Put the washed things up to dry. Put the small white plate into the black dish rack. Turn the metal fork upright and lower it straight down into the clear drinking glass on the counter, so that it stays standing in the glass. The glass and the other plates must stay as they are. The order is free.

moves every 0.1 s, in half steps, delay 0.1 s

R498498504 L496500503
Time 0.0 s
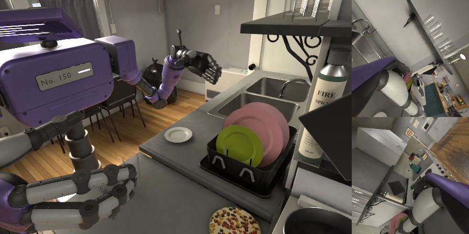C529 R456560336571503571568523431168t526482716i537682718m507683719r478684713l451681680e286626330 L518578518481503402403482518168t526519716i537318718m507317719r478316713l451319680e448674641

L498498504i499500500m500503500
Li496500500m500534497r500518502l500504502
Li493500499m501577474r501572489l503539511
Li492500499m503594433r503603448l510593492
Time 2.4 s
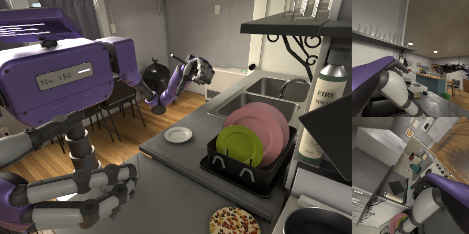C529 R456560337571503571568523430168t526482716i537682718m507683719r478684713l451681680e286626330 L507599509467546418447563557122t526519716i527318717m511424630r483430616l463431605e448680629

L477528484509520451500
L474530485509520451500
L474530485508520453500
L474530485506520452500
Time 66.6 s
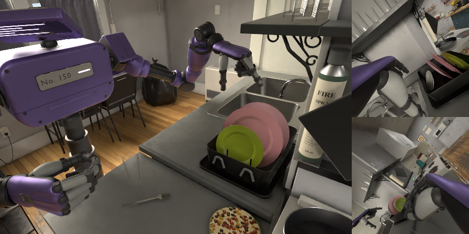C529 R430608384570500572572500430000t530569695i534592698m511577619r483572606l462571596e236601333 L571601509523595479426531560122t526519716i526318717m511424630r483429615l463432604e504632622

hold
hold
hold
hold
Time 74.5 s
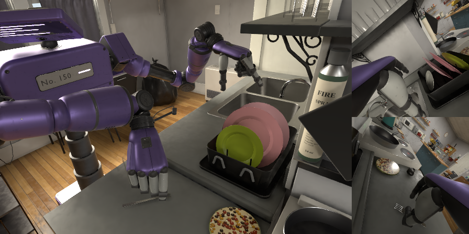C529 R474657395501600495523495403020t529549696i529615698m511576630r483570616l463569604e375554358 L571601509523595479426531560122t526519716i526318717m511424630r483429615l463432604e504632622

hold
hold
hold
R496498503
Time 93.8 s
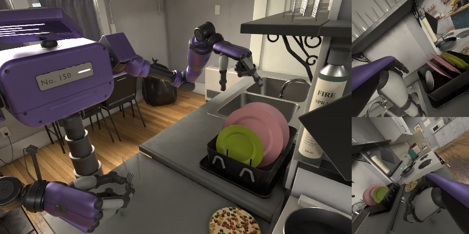C529 R449635384565531569571508430002t529562696i531601699m512579610r482575598l461574589e260597324 L571601509522595479426531560122t526519716i526318717m511424630r483429615l463432604e504632622

R479484489513496484500e479562521
R475478492513494482500
R476474490514494480500
R473454495515494479500
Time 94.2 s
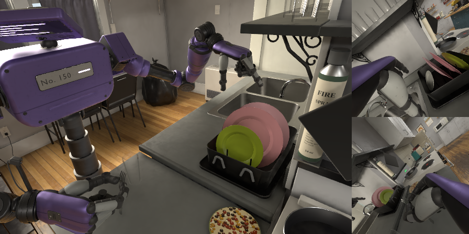C529 R445631382565518574574505433002t529561696i531601699m512579610r482575598l461574589e252607329 L571601509522595479426531560122t526519716i526318717m511424630r483429615l463432604e503631622

R473428504516494477500
R479408523513496482500
R492402543508500488500
R503404562e532540503
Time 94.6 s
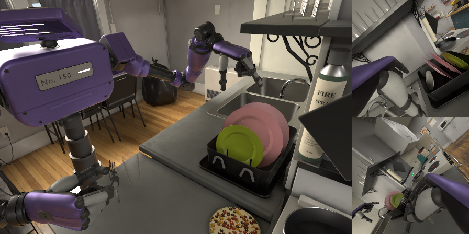C529 R440617382563503578578501437002t529561696i531601699m512579610r482575598l461574589e246613332 L571601509522595479426531560122t526519716i526318717m511424630r483429615l463432604e503632622

R505414574502502496500e544568511
R505420597504502497500e562598520
R503432609501504498500e577606525
R506458604e582608532
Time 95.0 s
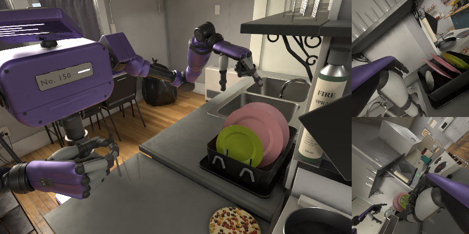C529 R441599396565502576576501435002t529561696i531601699m512579610r482575598l461574589e252623335 L571601509522595479427531560122t526519716i526318717m511424630r483429615l463432604e504632622

R508476600503502495500e586604539
R507488584e577596543
R505496565503500495500e558582545
R504502542e540558536
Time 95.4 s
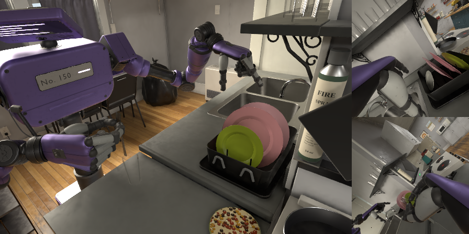C529 R443593416568502573573501432002t529561696i531601699m512579610r482575598l461574589e267645343 L571601509523595479426531560122t526519716i526318717m511424630r483429615l463432604e504632622

R500500527e525538526
R499502515e514516512
Re509502500
hold
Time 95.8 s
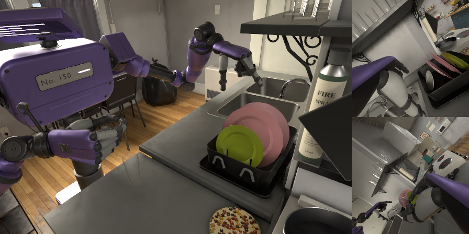C529 R443594422568500573573500432002t529561696i531601699m512579610r482575598l461574589e272655350 L571601509523595479426531560122t526519716i526318717m511424630r483429615l463432604e504632622

hold
hold
hold
hold
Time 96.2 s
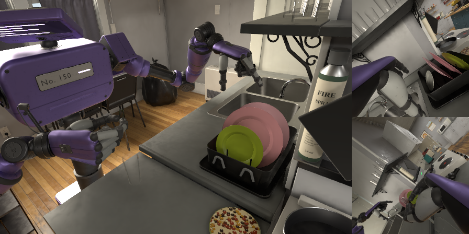C529 R443594422568500574574500432002t529561696i531601699m512579610r482575598l461574589e272655349 L571601509523595479426531560122t526519716i526318717m511424630r483429615l463432604e504632622

hold
hold
hold
hold
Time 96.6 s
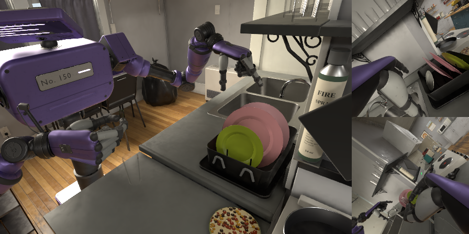C529 R443594422568500574574500432002t529561696i531601699m512579610r482575598l461574589e272655349 L571601509523595479426531560122t526519716i526318717m511424630r483429615l463432604e504632622

hold
R501516498e501514512
R504536493e494532530
R504558493e484552550
